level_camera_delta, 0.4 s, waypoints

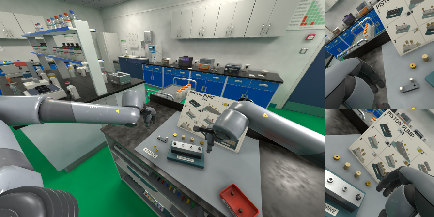R 217 405 350, 0 100 -1, 35 1 94, 57, tips 17 10 124, 27 83 125, 6 84 125, -16 84 121. L -68 389 473, 2 100 1, -33 1 -95, 30, tips 17 -24 123, 26 -70 124, 6 -70 124, -13 -41 66. Base. Camera 583, 0 52 85, 100 0 0

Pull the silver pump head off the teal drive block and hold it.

R422546543501497500500t500500500i500500500m500500500r500500500 L473508485499496501501t500500500i500500500r500500500 B500500500
